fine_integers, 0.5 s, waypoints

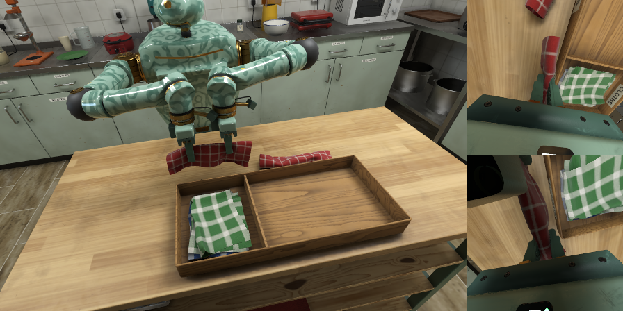R 511 -47 130, 8 1 -100, 100 -2 8, 19. L 507 71 130, 7 0 -100, 100 -2 7, 9. Base. Camera 1121 -2 606, -77 11 -63, 19 98 -6
51086,-4748,12990,22105,21590,946,1872,50693,7094,12964,22085,21582,809,871,0,0,0

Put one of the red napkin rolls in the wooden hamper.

51057,-4727,13005,22143,21579,900,1581,50706,7112,12989,22013,21634,803,721,104,2092,-1
